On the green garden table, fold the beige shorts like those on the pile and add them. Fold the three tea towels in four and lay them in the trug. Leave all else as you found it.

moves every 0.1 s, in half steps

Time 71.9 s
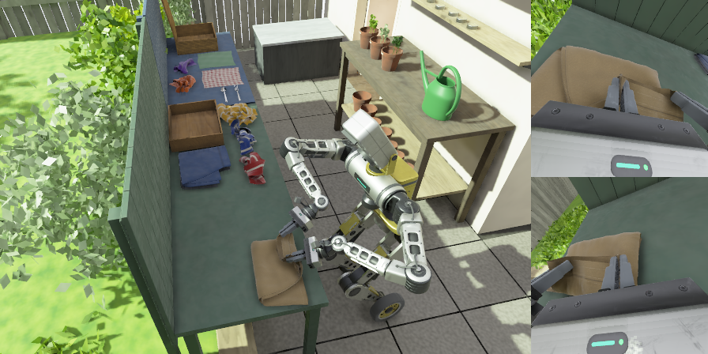C541 R504810507419539456459516590005e519761591 L509810476408539502496487599005e617781432

R490496498 L490494498
hold
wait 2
R500500500
hold
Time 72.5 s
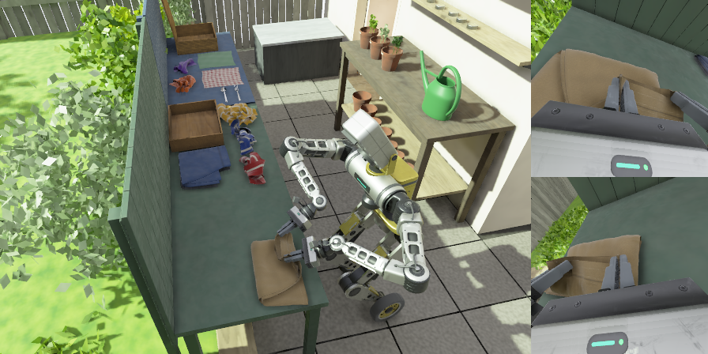C541 R503810507419538456459516590005e519761592 L507810475408538502496487599005e616781432

R497492499 L497494499
R493480499502500499500 L494482496501500497500
R487466497502500495500 L487466496502502495500
R480452497504498491500 L480452497501502493500
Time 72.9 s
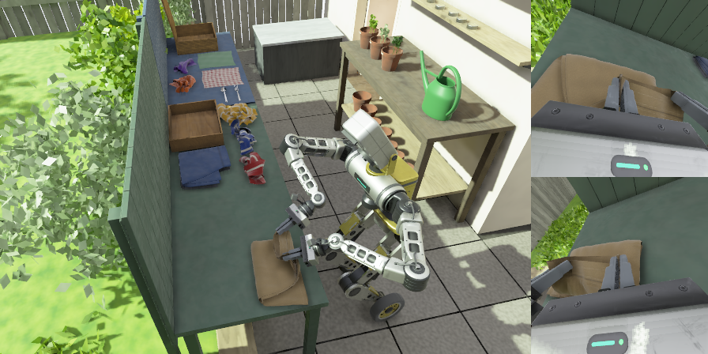C541 R501805506420541456459516590005e520758593 L505805475409541503497486599005e615779432

R473446496504498491500 L473446496500502491500
R470444495504498491500 L470444495499500489500
R465446493504498491500 L467446492501500488500e471456513
R462448492505498488500 L462450492501502488500e468454516
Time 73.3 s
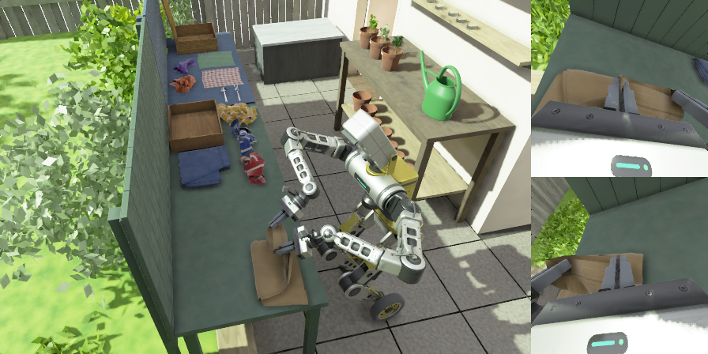C541 R494793505424548457459516590005e521753598 L499793473412548504496486599005e610770434

R458454492505498488500 L458456492501502488500
R453460492505498488500 L455460492501502488500
R449468493504498491500 L450466490501500488500
R444474491502498495500 L444474488501500493500
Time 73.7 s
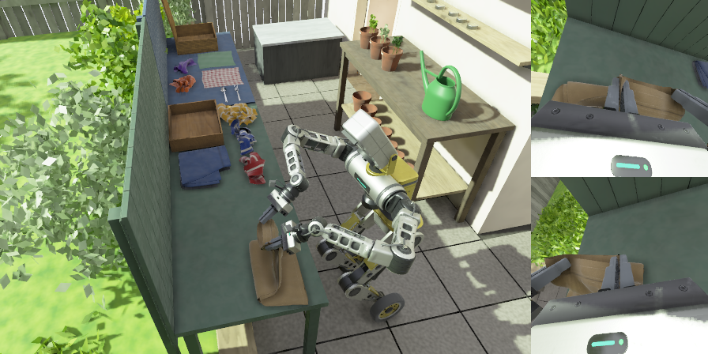C541 R483785503429556457459516590005e522750599 L488785472417555505497486599005e601763439

R438480489501500497500 L440480488
R436484490 L438486489
R436486490 L438486489
R436488490 L437488487
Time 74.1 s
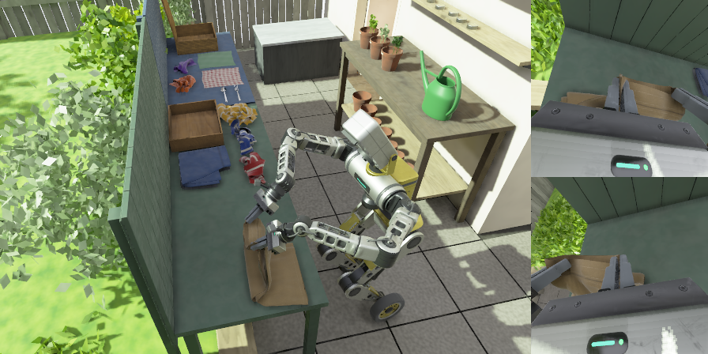C541 R469781501429556458459516590005e521752596 L475782469417556505497486599005e590762445

R435492488 L437490487e448496538
R435494488 L435492488
R444494491 L443494489
R455498492 L457498491
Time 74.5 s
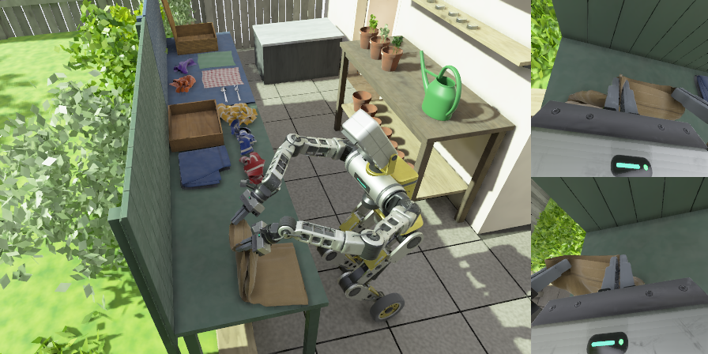C541 R456780498429556458459516590005e522755589 L462780467417556505497486599005e579763454

R472498494 L474498493
hold
hold
hold
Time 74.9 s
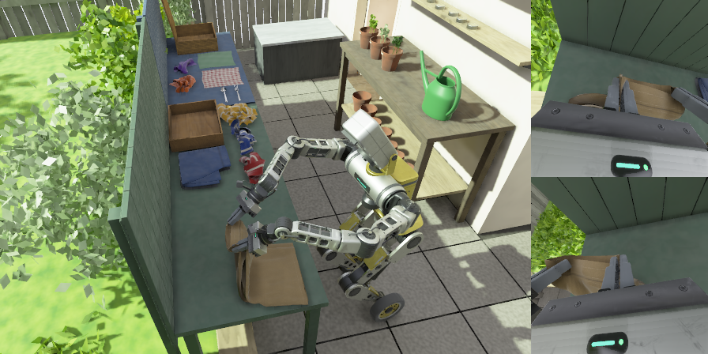C541 R454780498429556458459516590005e522757587 L460780466417556505497486599005e576764456

hold
L499498498499500498500
hold
hold
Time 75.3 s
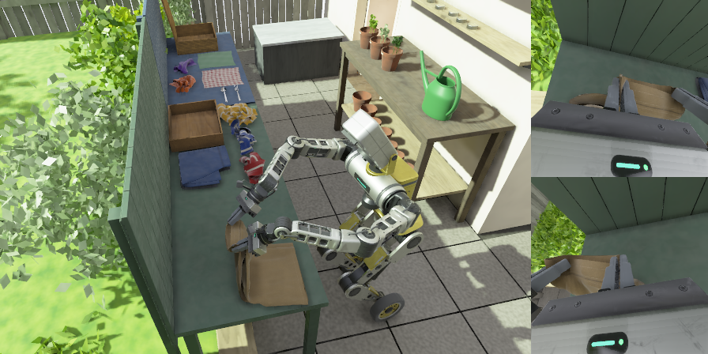C541 R454780498429556458459516590005e522757587 L459780466417556505497486599005e575763457

hold
hold
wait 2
R510504502 L509504500
R522510504 L521508502
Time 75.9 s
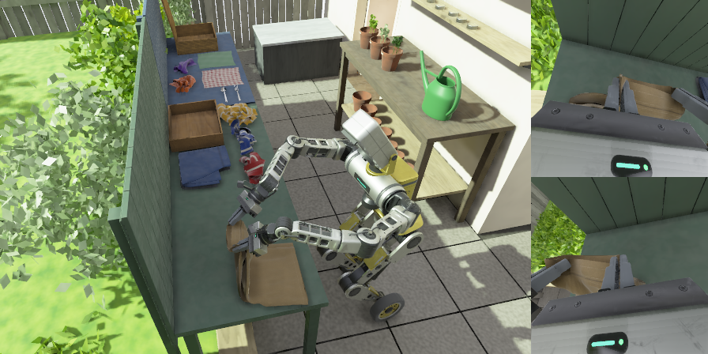C541 R455781498429556458459516590005e522757587 L461781466418556505496486599005e576763456

R538514508 L537512506
R546520510 L545518508
R550524510 L548522509e543496465
R548524509 L549526508e542496467
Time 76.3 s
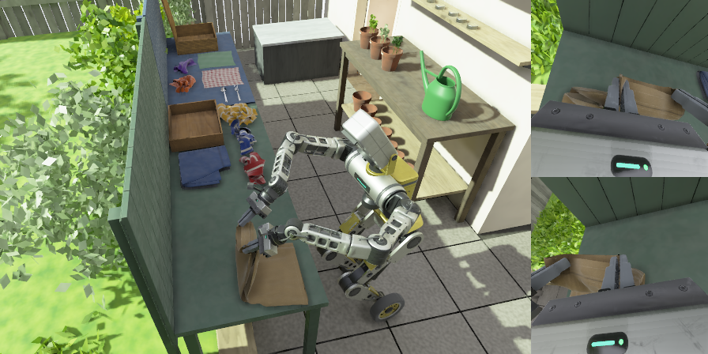C541 R465785500429556457459516590005e521755593 L470785468417556505496486599005e584763449

R548524509 L549526508e541502470
R548528509 L547528508e540504473
R548530509 L544528507
R545530508 L544528507500500500500
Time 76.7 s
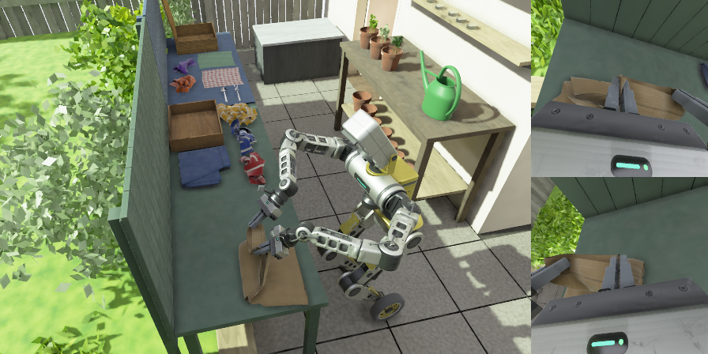C541 R475791502429556457459516590005e520755597 L480791470417556505497486599005e592764443

R545532508 L544532507
R544534507501500502500 L542532508499500503500
R542534508499500503500 L542534508500500504500
R542534508499500503500 L541536506
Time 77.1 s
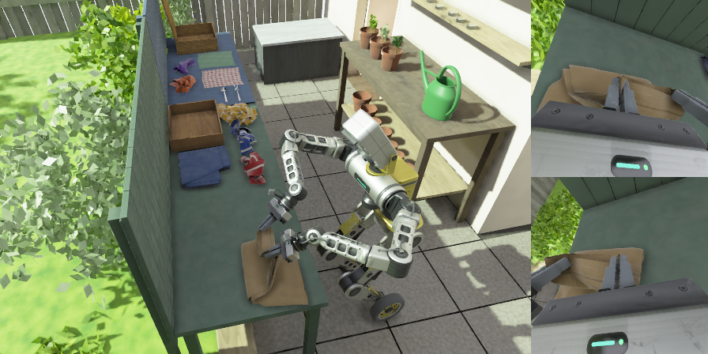C541 R485798503428555457459516590005e520756598 L490798472416554505497486599005e600767438

R539536507499500503500 L539536505499500503500
R539538507 L539536505499498503500
R538540508499500503500 L537538506499498503500
R537540506 L537540506499500503500
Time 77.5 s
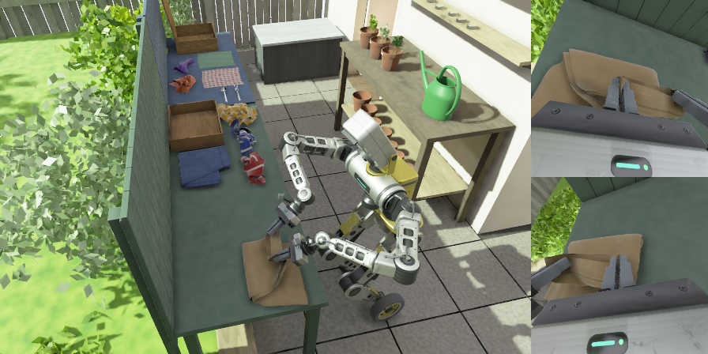C541 R493806505427553457458516590005e519759597 L498806473415552504496486599005e606772435

R537542506499502503500e498512487 L536542504500500504500
R534540505499502503500e499512485 L533540503
R527532504499500503500e500512487 L526532502
R518524504 L517524502
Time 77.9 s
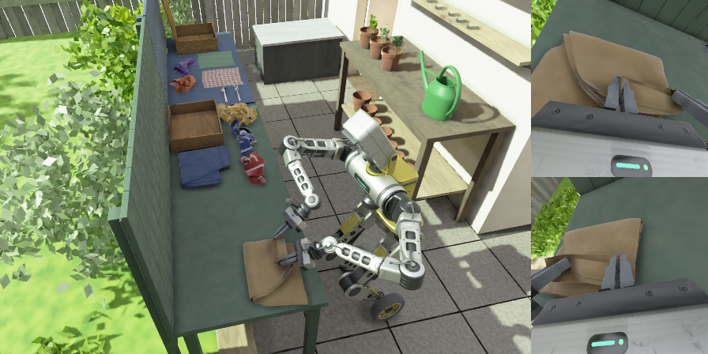C541 R500814506426551457459516590005e518762594 L504814474414551504497486599005e612778433

R511514503 L510514502
L503504501501500502500
hold
hold
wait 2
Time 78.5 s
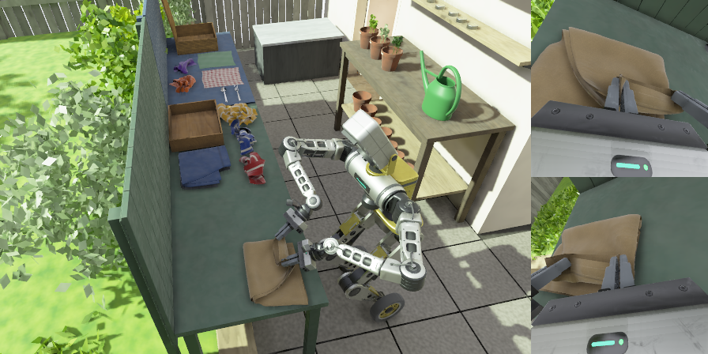C541 R500815506426551457459516590005e518763594 L505815474414550505497485599005e613779433

R503498501500500500526 L502498499500500500525e502494499
R504496503 L506496499e504490500
R508496503 L509496500
R510494506 L511496499
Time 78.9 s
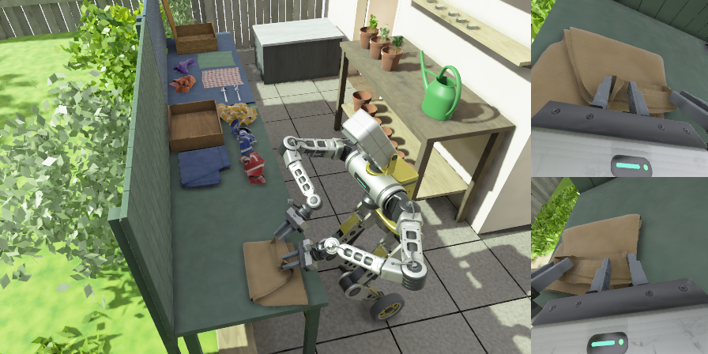C541 R501815507426551457459516590031e518762594 L506815474414550505497485599030e614778432

R516484510 L520484499
R526476516 L531474500
R535460520 L540460500
R536450522 L544452498499498498500
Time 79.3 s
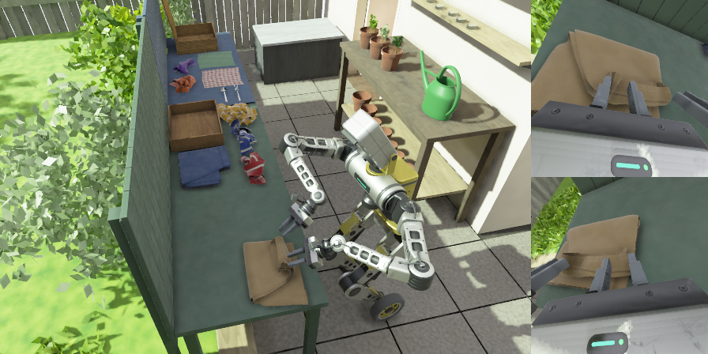C541 R507809510426551456459516590031e519758596 L512809474414550505497485599030e620776431

R523462515504502495500 L530462493496498493500
R510478506509504491500 L512478489495498487500
R499480503512504485500 L502482486496498479500
R498478501516506478500 L503476485496498475500
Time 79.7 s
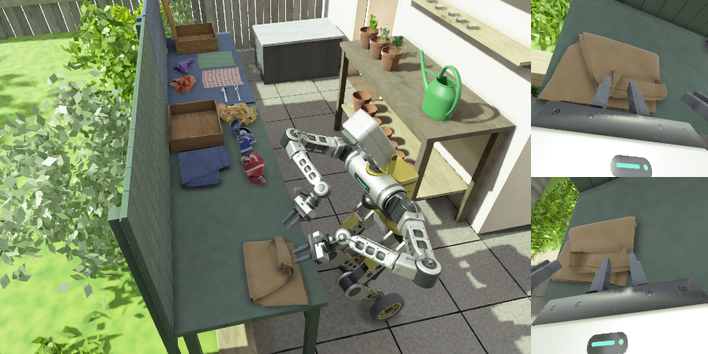C541 R510803512428558461461514591031e521753597 L516803472419558502494488599030e622772432

R496476502518506477500 L505474484494498471500
R496478500518506477500 L502478483493498470500
R494478501518506477500 L499480485494498471500
R492480502517506476500 L497482486494498471500e465464516
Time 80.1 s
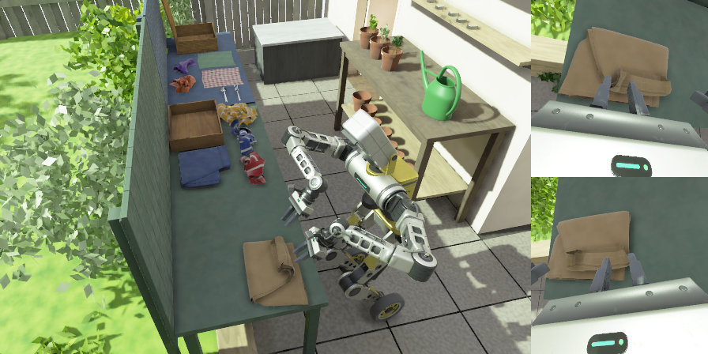C541 R509798512438574473468507594031e522750596 L517798468433574498491494599030e616765434

R491486500518506475500 L495484487494498471500
R488488499518506477500 L494486488494498471500
R486490498515506477500 L489490488498496470500
R482492496511506474500 L482492491501494470500
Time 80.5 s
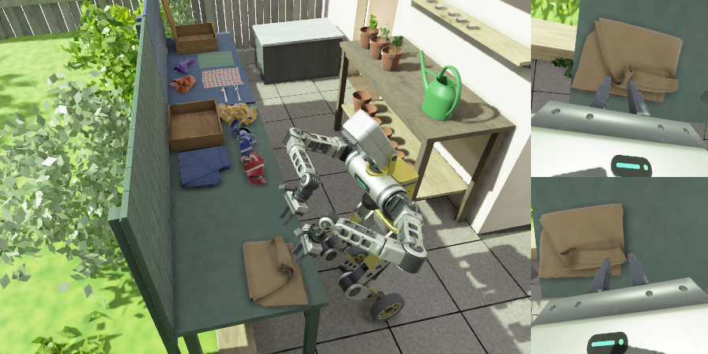C541 R506794512452587486473501596031e524750592 L516794465451587495489500599030e607759438

R468494494509508473500 L469494489501492472500
R458494492507508474500 L459496485503492471500
R446494492506506472500 L448496482503492471500
R441496490506506472500 L445496481504494473500
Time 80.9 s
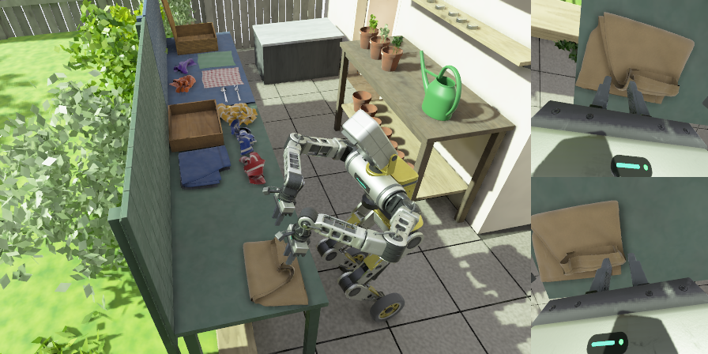C541 R498793510471595493478500597031e524753585 L507793462471596495483500599030e591755447

R448498491504506478500 L451498483504494478500
R462500492503504485500 L463498485503494485500
R480498497 L480498492501496493500
hold
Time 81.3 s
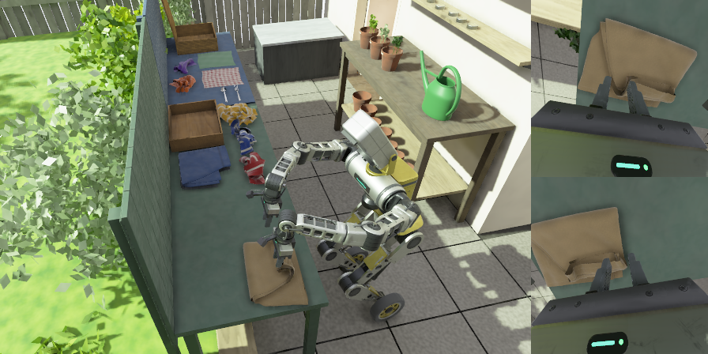C541 R490793509483598497480500598031e528756575 L499793460484599497480500598030e578755457

R497500499 L499500498498500501500
R497500499500502500500
hold
hold
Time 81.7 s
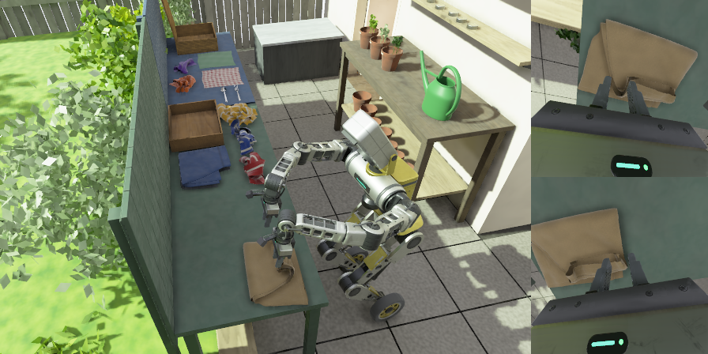C541 R489793509483598497481500598031e528756574 L499793460483599496480501598030e578755457

R500498513500504500529 L497502511499500498540
R498496526499510498500 L490504525501498497540
R497494542500518496500 L484510544502498495540e473496530
R499494550500522496500 L480516553503498492540e465500541
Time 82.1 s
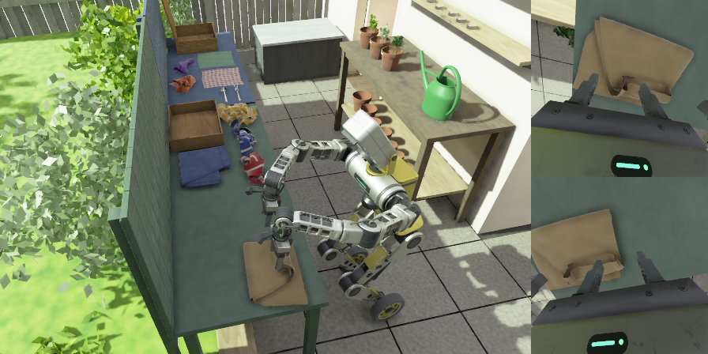C541 R489792514484599498488500599060e526755580 L497794465486599497480500598082e575755461

R496494554500524496500 L477522557502498490500e461508547
R496494554499526494500 L479528556503498489500e460514550
R496494549499528494500 L481532550503498489500
R495496547501530493500 L484536544503498489500
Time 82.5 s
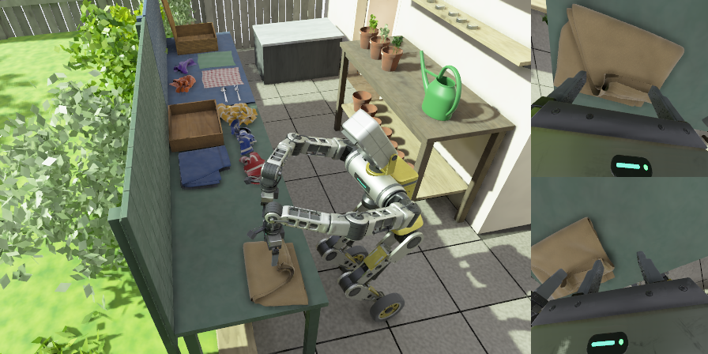C541 R488791525488599500508501600060e522754590 L493800477494600498478500598110e567758471

R494498541501530493500 L488538538502498490500
R495498534499530494500 L490542528503498492500
R496498527498528492500 L492550520
R494500523498528492500 L492556515
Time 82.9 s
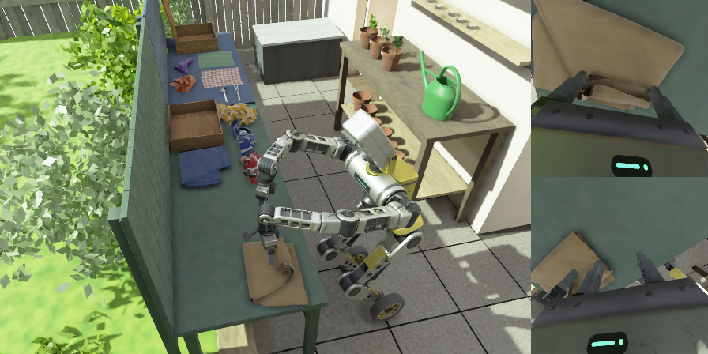C541 R487790533493600501530501595060e521754595 L490809483499600500477500597110e562763478

R496502518498526492500 L495560512500500500500
R497502515496524493500 L496560509
R498502510497518495500 L497550504
R500500504498512496500 L498536501
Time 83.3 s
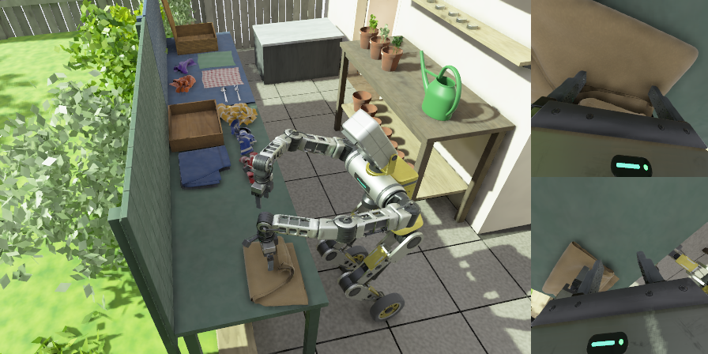C541 R487791536498600500546501589060e520755598 L489821485500600500477500597110e561769477

L500518500
R500500500499502498500 L501506502
hold
hold
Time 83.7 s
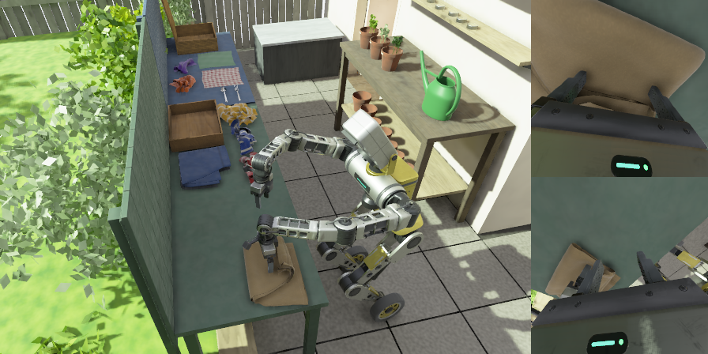C541 R487791536500600499549501587060e520755598 L489824485499600500477500597110e561771476

L507500501e503490492
L514500502
L523498502
L530498505
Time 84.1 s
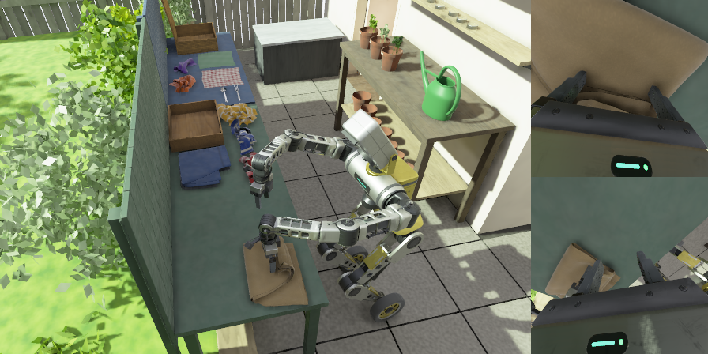C541 R487791536500600500548500588060e520755598 L492824486499600500477500597110e564769472

L532498506
L532500506
L532500506499500498500
L534500505
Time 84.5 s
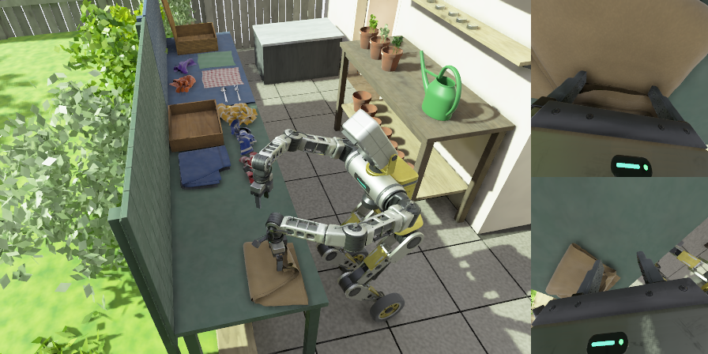C541 R487791536500600500548500588060e520755598 L499824487499600500477500597110e568767465

L534500505
L531500504
L532500506
L534500505e519490479
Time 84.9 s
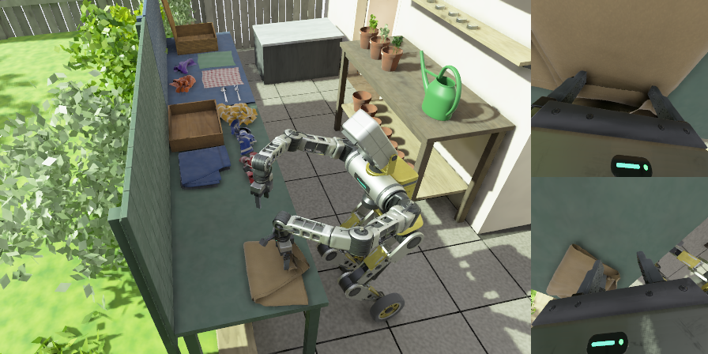C541 R487791536500600500548501588060e520755598 L506824488500600499477500597110e572766459

L534500505e519488481
L531500504
L531500504
L532500506
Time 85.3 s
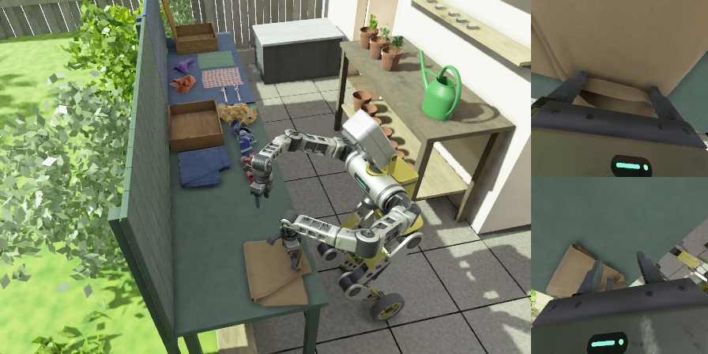C541 R487791536500600500548500588060e520755598 L513824489500600500477500597110e577764455

L532500506
L532502506
L532502506
L531502504
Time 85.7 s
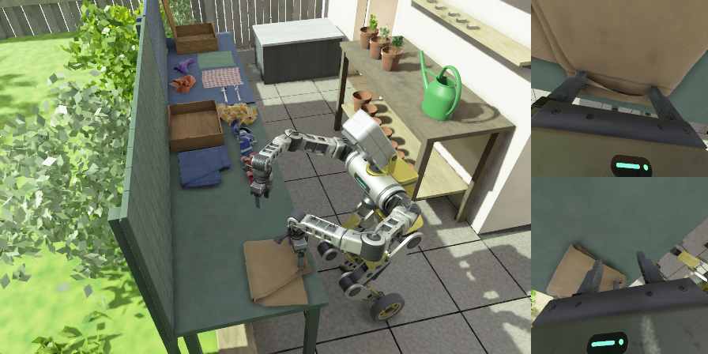C541 R487791536500600500548501588060e520755598 L520824491500600499477500597110e581763451

L531502504
L532504506
L532504506e517490489
L532502506e519490488
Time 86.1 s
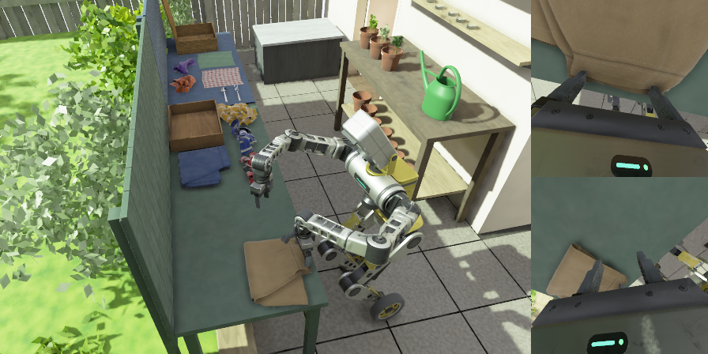C541 R487791536500600500548500588060e520755598 L527824492500600500477500597110e585762448

L533502503
L533504503
L532502506
L530502507
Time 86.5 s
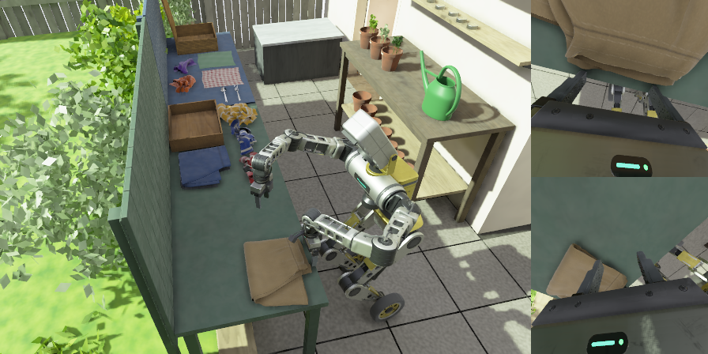C541 R487791536500600500548500588060e520755598 L535825493500600500477500597110e589762446

L525502505
L519502502
L510500502
hold
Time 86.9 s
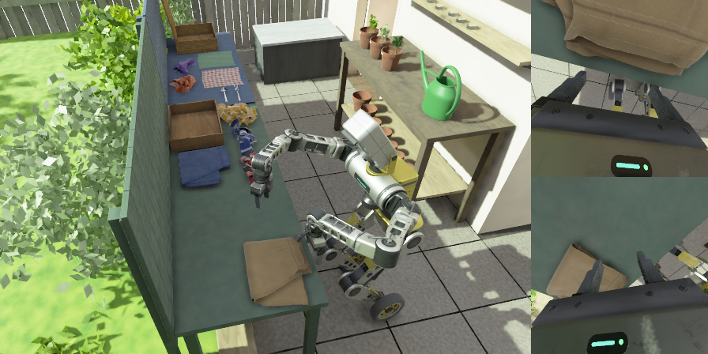C541 R487791536500600500548500588060e520755598 L539825493500600500477500597110e591762444

hold
hold
L500500500500502500500
R499502498501498502493 L499490498
R497504495504492503500 L499472494499500503500
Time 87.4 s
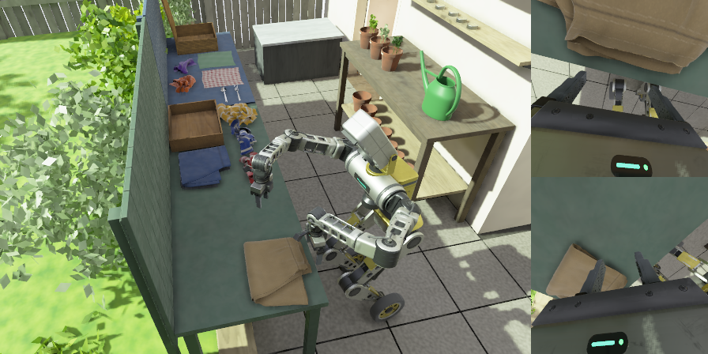C541 R486791536499600500547500588053e520755598 L539823493500600500478500597110e591762444

R496506488505484506500 L495452487499500507500
R494510480505478511500 L490434480498500510500
R490512476503476514500 L484436472498500514460
R488514472498474514500 L477454464500500518460e532486488
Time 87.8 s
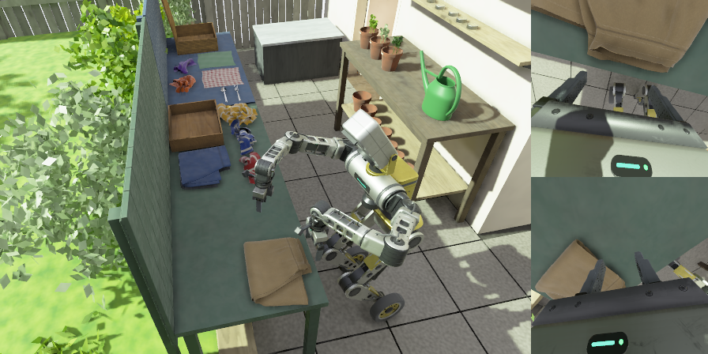C541 R485793532491600502532501595053e521755594 L536811488491600499478499597093e595758443

R489514470495474516500 L469472453503500519460
R488514468494476519500 L457480443505500518489
R486514469492478520500 L448484434505502518500
R488512468493478517500 L443486433503502519500
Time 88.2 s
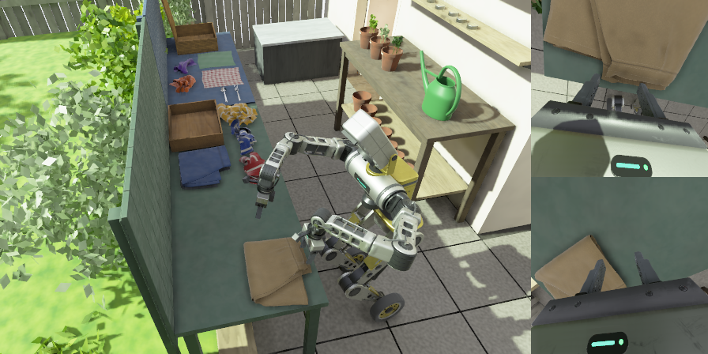C541 R482796525478597495514509599053e520756594 L526806475477597502479493598066e601759440

R489512470492480515500 L440488432503500519500
R489512470492480515500 L438490433504500516500e499508498
R488512472492482515500 L435490435504500516500e492506502
R490512471495482516500 L434490437504500516500e484510504
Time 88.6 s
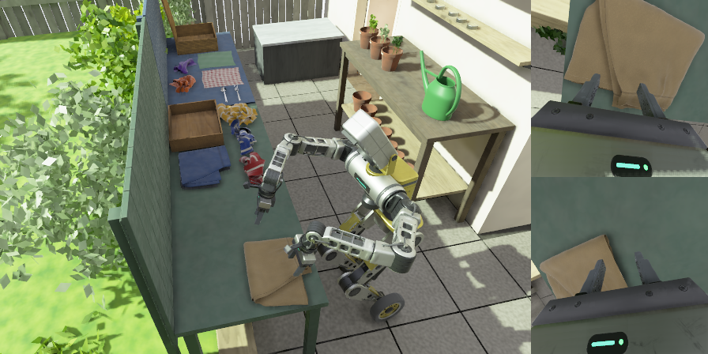C541 R480799519468594486498515599053e519758594 L513804461465594505480488597066e601762439

R488514472493480517500 L432492438502500517500e480512506
R487516471493478517500 L430494442503500519500e475512508
R484518472493478517500 L426494448503500519500
R483522471491478518500 L425496455504500521500
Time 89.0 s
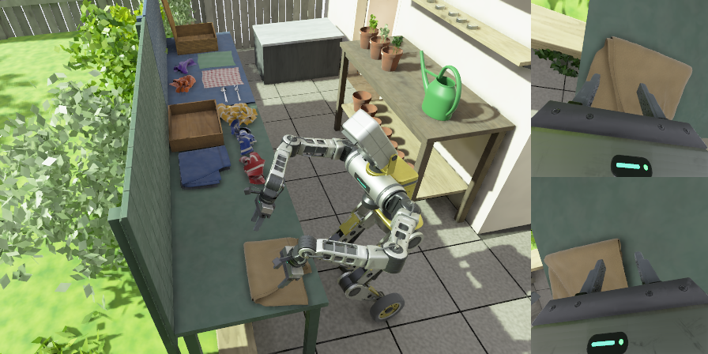C541 R477802512459588475480518596053e519761595 L497803449454588507482483597066e595765441

R482532473494482514500 L428508465504500516500
R480544474496490506500 L429526476503500510500
R478552475499496503500 L434548482
R477556481 L444566488
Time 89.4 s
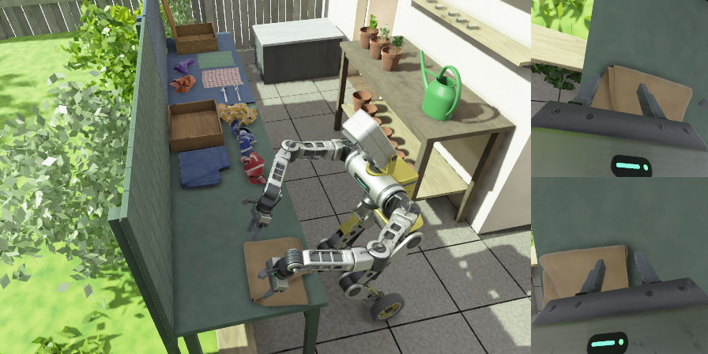C541 R472812507457585470472519594053e518766593 L483810443448585509484480597066e584770447

R481550485498500501500 L456566493
R486540489 L468554499
R490524494 L482534500
R496510497 L493514499
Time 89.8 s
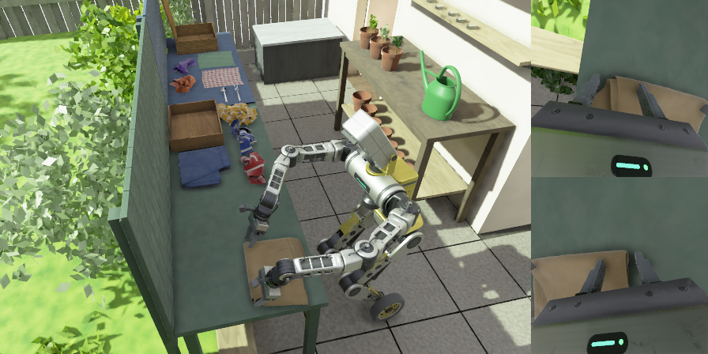C541 R469820505457585470473519594053e518771590 L477820442448585509484480597066e576776453

R500502500
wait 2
R500500500 L500500500
R500502500 L501502502
R505510497 L505510504
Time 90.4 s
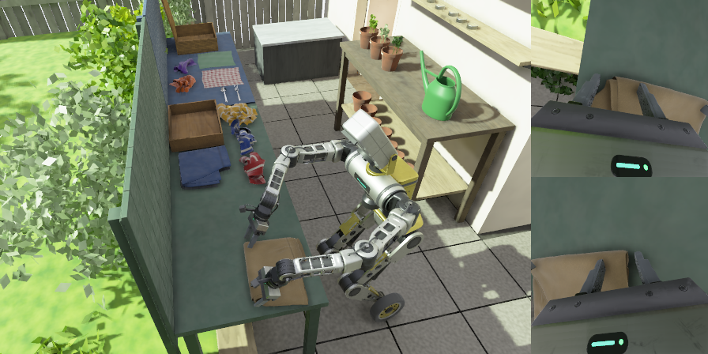C541 R469820505456585470473520594053e518772589 L477820442448585509484480597066e576776453

R511518495 L510518506
R509516495 L509518504
R503510496 L504512503
R499508498 L499510503
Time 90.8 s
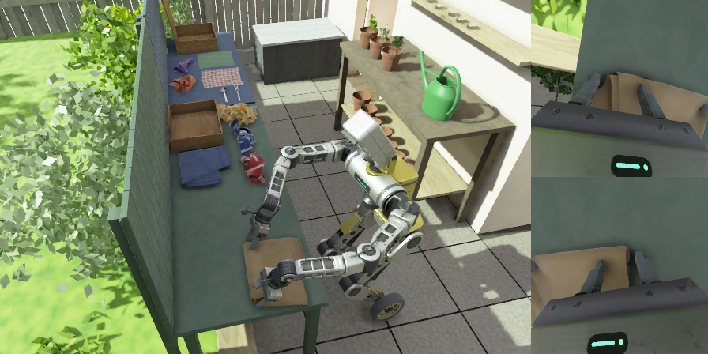C541 R471823504456585470473520594053e518773589 L479823444448585509484480597066e578778451

R499508498 L498510501
R500508500 L499508503
R502508499 L499508503
R502510499 L501508502
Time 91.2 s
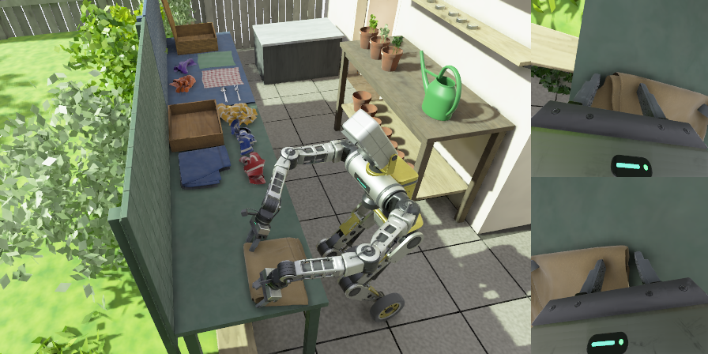C541 R471825504456585470473520594053e518774589 L478825444448585509484480597066e578779451

R501510497 L500510500
R501510497 L501512502
R501510497502500499494 L499512503502500499492
R500510496 L500512504
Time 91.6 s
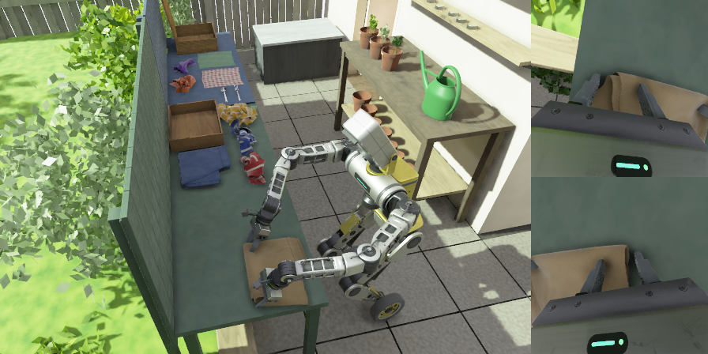C541 R471825504456585470473519594047e518774588 L479825444447585508484480597059e578779451

R501508493499500498494 L497510508502500499492
R500508491 L497510511
R501508493499500498494 L497508513502500499492
R502508490 L497508515
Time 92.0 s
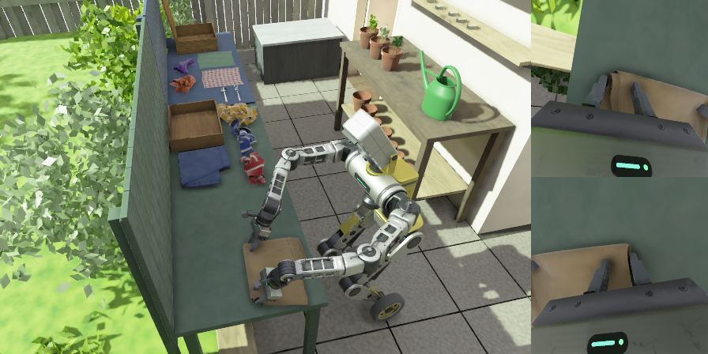C541 R471826503456585470473519594036e518774587 L478825445447585508483481597044e579779451

R501508493500500500495 L497508511502502499492
R501508493 L496508513
R502508495500500500494 L498506510502500499493
R501508493 L498508510
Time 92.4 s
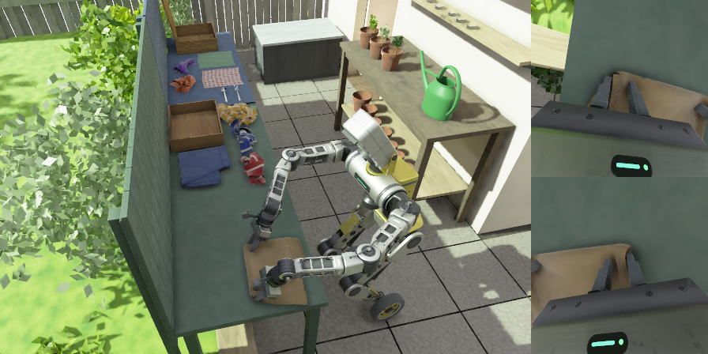C541 R472825501456584470473520594026e518774586 L478826447447585509484480597029e578779451

R501510493501498497493 L499508507499500498492
R501510493 L497508508
R502510495502500499494 L497510508501500497492
R502510495 L497512508
